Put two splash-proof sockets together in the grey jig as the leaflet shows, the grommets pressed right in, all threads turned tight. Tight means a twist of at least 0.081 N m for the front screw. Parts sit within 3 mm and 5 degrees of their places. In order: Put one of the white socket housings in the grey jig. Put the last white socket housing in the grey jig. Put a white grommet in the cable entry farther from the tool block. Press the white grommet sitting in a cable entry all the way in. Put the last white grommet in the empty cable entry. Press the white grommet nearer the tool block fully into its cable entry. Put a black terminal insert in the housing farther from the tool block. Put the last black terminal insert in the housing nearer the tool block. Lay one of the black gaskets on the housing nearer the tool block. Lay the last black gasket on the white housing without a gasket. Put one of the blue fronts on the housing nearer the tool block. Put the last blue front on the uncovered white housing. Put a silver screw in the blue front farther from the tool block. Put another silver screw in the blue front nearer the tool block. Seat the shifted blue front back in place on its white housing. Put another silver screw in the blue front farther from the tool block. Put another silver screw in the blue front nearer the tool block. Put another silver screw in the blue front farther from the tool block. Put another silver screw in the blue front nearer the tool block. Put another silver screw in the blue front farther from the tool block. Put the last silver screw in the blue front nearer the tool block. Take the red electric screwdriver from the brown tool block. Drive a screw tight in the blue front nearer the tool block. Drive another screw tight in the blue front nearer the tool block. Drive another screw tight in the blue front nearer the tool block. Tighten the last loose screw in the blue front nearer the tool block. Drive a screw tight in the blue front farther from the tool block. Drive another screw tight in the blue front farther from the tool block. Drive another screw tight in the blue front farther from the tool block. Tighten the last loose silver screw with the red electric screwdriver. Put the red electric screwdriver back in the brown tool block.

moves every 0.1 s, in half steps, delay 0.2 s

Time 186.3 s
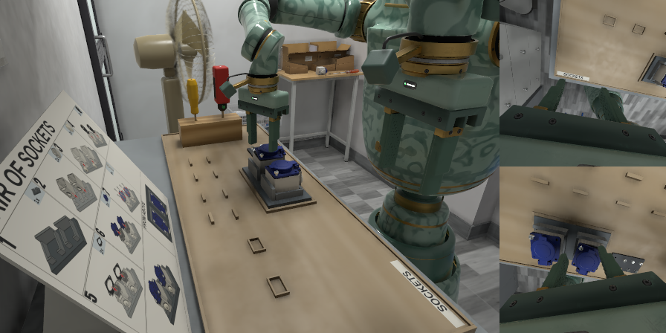C526 R505572425500600500441500581054e506499496 L547548338500600500469500595062e611507309

R509496515500532500500
hold
hold
hold
R504514497505512507500
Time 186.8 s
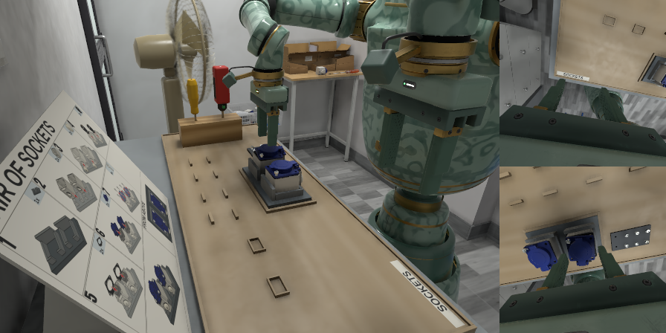C526 R507571430500600500469500595054e506499500 L547548338500600500469500595062e611507309

R507528495508524513500
R507532495506518511500
R504528497503508506500
R500516500
R500506500
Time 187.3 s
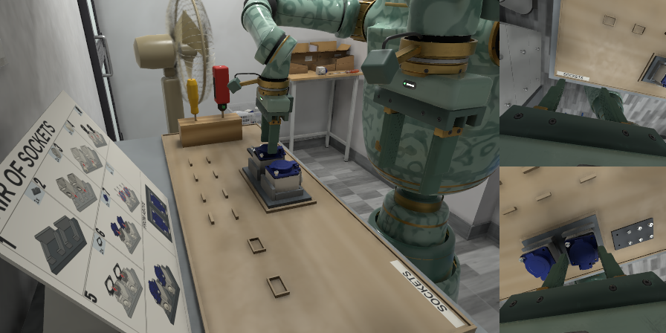C526 R508577429493600505480494598054e506501495 L547548338500600500469500595062e611507309

hold
R502498500500500500481
hold
hold
hold
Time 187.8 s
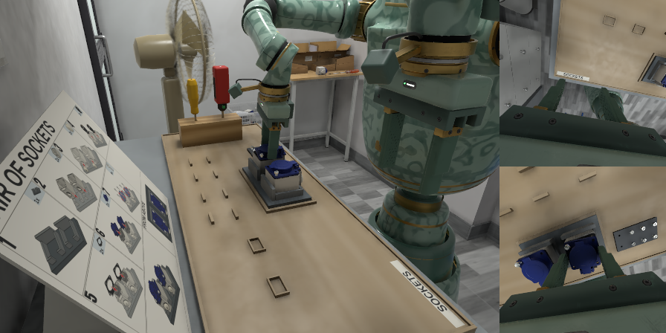C526 R508578428493600505481494598045e506502494 L547548338500600500469500595062e611507309

R500500502500498500500
R498500502500492500500
R497500505500488500500
R497500507500486500500
R495500507500484498500
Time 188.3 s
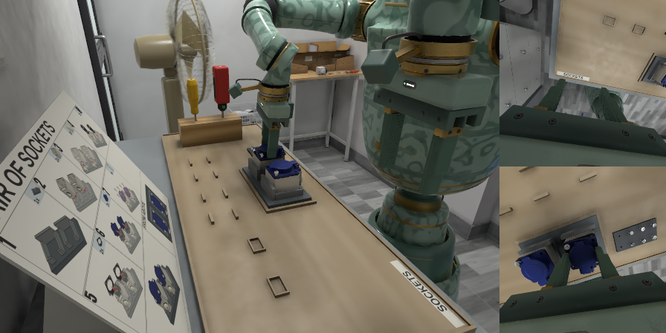C526 R508578429493600505477494597045e506502495 L547548338500600500469500595062e611507309

R497500505497490494500
R498498502494496491500
R500500500494500491500
R502502500495500493500
hold
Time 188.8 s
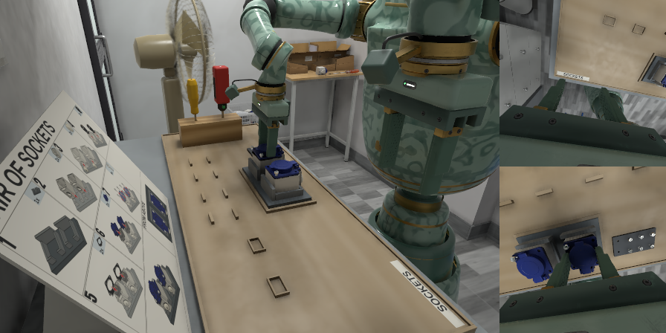C526 R507578430498600502469498595045e505503498 L547548338500600500469500595062e611507309

hold
hold
R500500500500500500510
R500500500500500500509
hold
